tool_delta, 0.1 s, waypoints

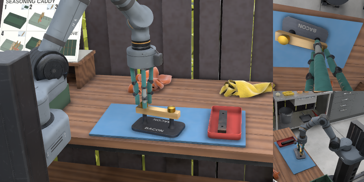R -3 569 1306, 0 100 -1, -82 0 -58, 34. Camera 674, -2 37 93, 100 5 0

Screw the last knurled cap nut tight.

R500500500500499392500
